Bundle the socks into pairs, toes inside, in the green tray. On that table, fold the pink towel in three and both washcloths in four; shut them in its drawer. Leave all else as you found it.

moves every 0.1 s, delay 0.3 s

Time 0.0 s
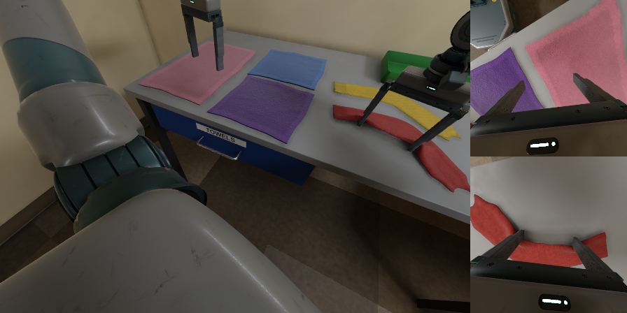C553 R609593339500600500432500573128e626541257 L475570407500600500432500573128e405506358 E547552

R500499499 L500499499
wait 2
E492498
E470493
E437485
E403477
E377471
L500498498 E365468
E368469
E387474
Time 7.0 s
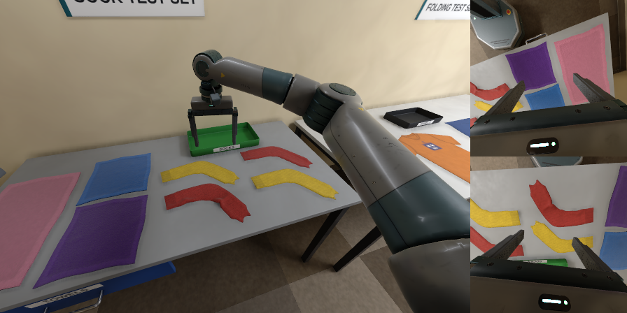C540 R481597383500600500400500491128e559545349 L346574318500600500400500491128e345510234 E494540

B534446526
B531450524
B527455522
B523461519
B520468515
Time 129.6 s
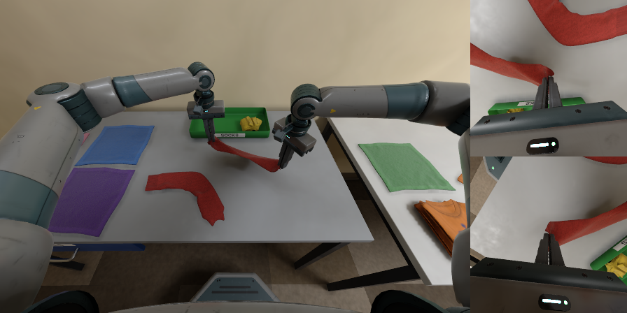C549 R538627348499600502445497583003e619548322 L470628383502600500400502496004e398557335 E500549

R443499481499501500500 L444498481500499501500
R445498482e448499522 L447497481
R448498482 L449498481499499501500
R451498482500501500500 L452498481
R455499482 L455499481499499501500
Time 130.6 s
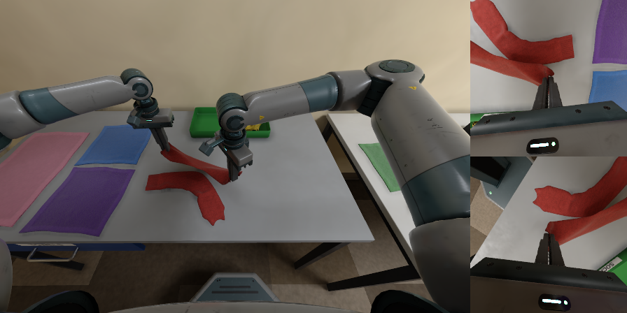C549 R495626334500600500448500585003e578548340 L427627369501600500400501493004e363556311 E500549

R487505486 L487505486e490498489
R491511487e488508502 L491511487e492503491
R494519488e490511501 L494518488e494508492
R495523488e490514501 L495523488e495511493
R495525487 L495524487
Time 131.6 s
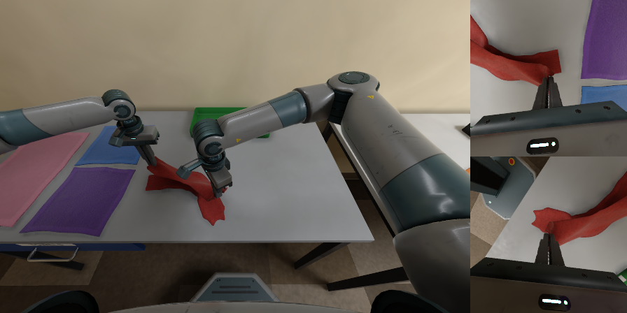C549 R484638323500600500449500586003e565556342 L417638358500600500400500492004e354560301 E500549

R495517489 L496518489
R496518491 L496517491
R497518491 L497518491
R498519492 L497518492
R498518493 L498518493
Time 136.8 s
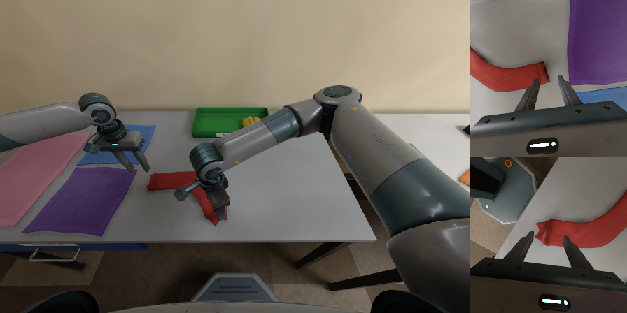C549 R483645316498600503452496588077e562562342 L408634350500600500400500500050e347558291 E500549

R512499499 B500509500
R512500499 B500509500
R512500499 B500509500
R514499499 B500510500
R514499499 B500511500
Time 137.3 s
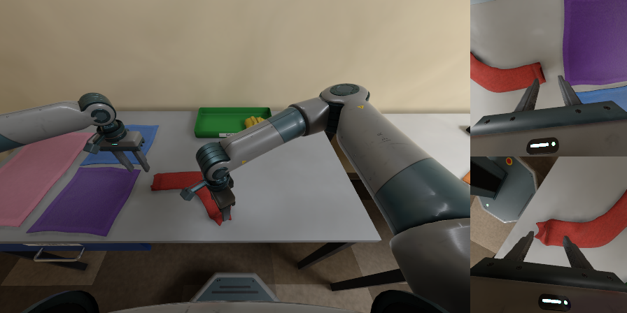C549 R487645316498600503452496588077e566561342 L408634350500600500400500500050e347558291 E500549

R515499499 B500512501
R515499499 B500512501
R516499499 B500513500
R517499499 B500513500
R519500499 B500513500
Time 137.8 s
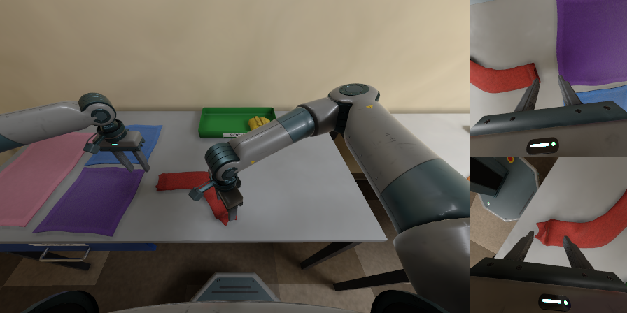C549 R492645316498600503452496588077e572561341 L408634350500600500400500500050e346558291 E500549

R519500499 B500514500
R520500499 B500515500
R519499499 B500515500
R519499499 B500515500
R521499499 B500516500
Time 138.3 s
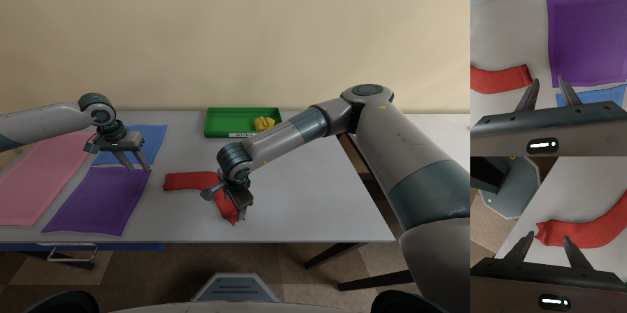C549 R499645316498600503452496588077e579561340 L407634350500600500400500500050e346558291 E500549

R522499499 B500516500
R521499499e521497494 B500516500
R522499499e522494494 B500516501
R522499499 B500517501
R523500499 B500517500
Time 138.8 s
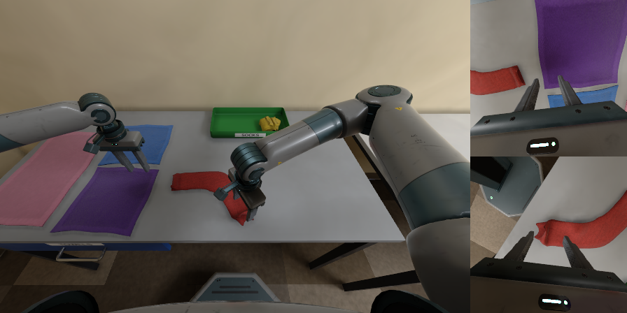C549 R508645316498600503452496588077e588560338 L408634350500600500400500500050e346558291 E500549

R523499499 B500518500
R523499499 B500518500
R523499499 B501518500
R523499498 B501518500
R524500499 B500518500
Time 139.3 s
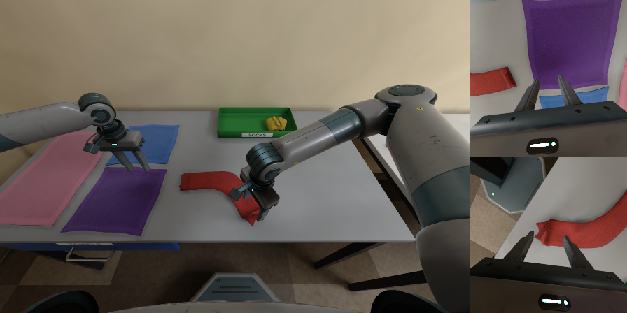C549 R517645316498600503452496588077e598559334 L407634350500600500400500500050e346558291 E500549

R524500499 B500518500
R524499498 B500518500
R524499499 B500518501
R524500500500501500500 B500518501
R524500499e523494486 B500518500
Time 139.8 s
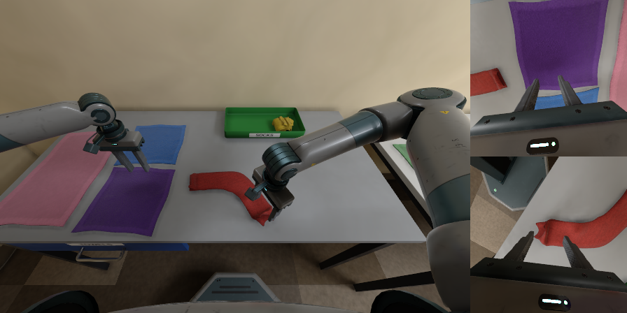C549 R526645316498600503452496588077e608558329 L407634350500600500400500500050e346558291 E500549

R524500499e524495485 Le501498502 B500518500
R524499499 B500518500
R524499499 B500518500
R523500499 L501499499 B500518500
R523500499 B500518500
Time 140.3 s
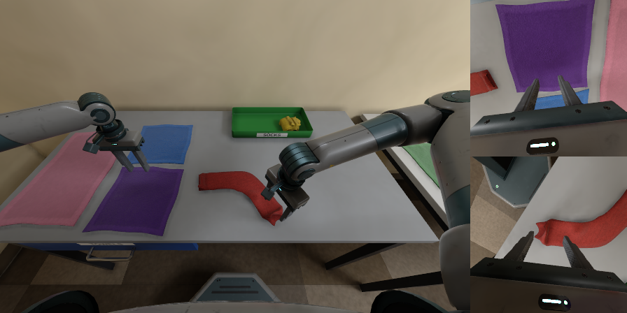C549 R536645316498600503452496588077e619556323 L407634350500600500400500500050e346557291 E500549

R523499499 B500518500
R523499499 B500517500
R522499499 B500517501
R522499499 B500516501
R521499499e519496482 B500516500
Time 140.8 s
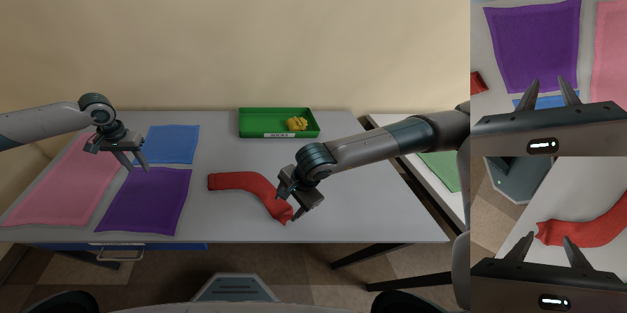C549 R546645316498600503452496588077e629556315 L407634350500600500400500500050e346558291 E500549

R521499499e517496482 B500516500
R521500499e515495483 B500516500
R520500499 B500516500
R520500499 B500515500
R519499499 B500515500
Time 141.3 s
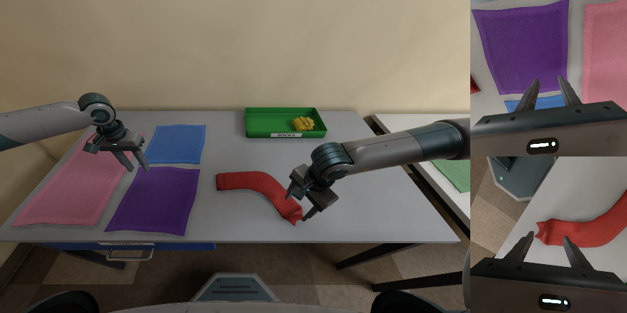C549 R555645315498600503452496588077e637554307 L407634350500600500400500500050e346557291 E500549

R518499499 B500514500
R518499499 B500514500
R517500499 B500513500
R517500499 B500512500
R516499499 B500512501
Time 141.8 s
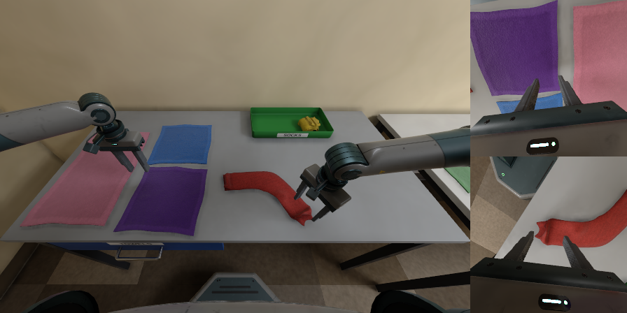C549 R563645315498600503452496588077e644554299 L407634350500600500400500500050e346558291 E500549

R516499499 B500512501
R514499499 B500511500
R513499499 B500510500
R513500499 B500510500
R513500499 B500510500
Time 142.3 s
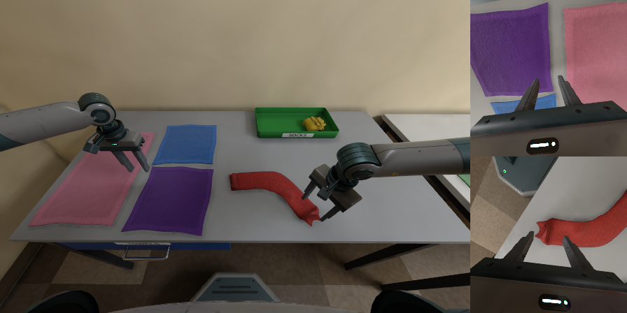C549 R569645315498600503452496588077e649554291 L407634350500600500400500500050e346558291 E500549

R511499499 B500509500
R510499499 B500508500
R510499499 B500507500
R510500499 B500507500
R509499499 B500506500
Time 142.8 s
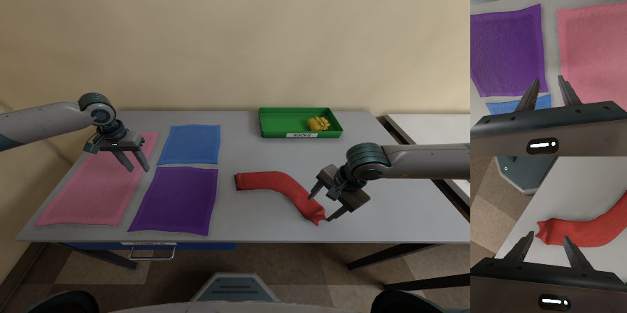C549 R575645315498600503453496588077e653554286 L407634350500600500400500500050e346558291 E500549

R507499499 B500505500
R506499499e502497497 B500504500
R506500499 B500504500
R505500499 B500504500
R504500499
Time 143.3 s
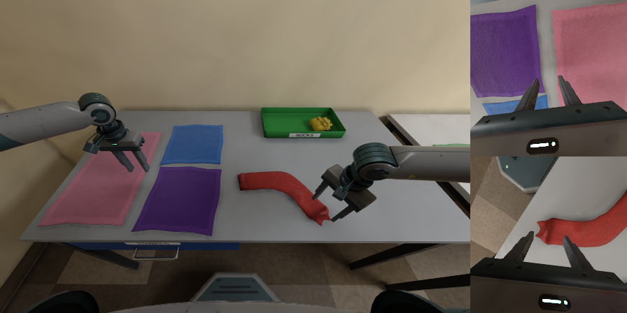C549 R578645315498600503452496588077e655554282 L407634351500600500400500500050e347558291 E500549

B500502500
R502499499
hold
hold
hold
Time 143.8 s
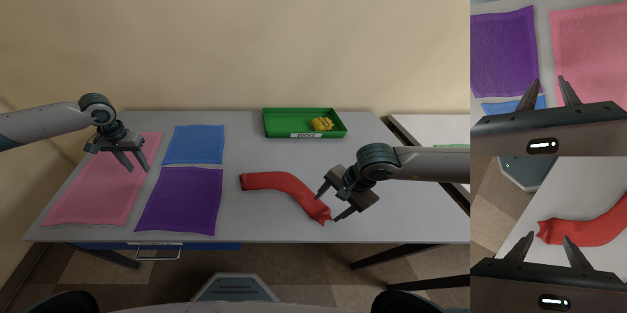C549 R580645315498600503452496588077e656553280 L407634351500600500400500500050e347558291 E500549

R498505499
R495511499500499500500
R494516498500498500500
R494516498
R495514498500498500500
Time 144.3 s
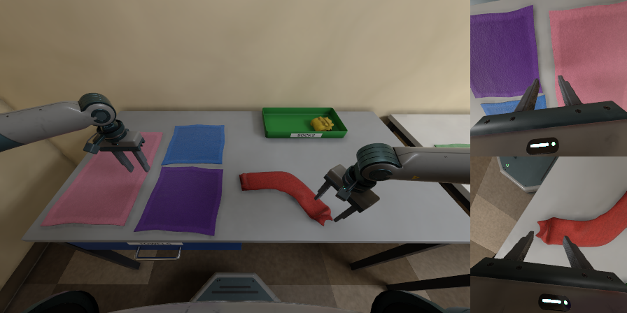C549 R579647315498600503452496588077e655554281 L407634351500600500400500500050e347558291 E500549

R497513499
R498511499
R499510499500499500500
R500509499
R500508499
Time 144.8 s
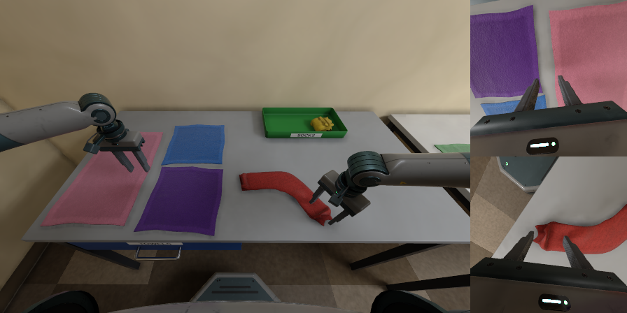C549 R578653315498600503450497587077e653557285 L407634351500600500400500500050e347558291 E500549

hold
R500502499
hold
hold
R499500502501500500493
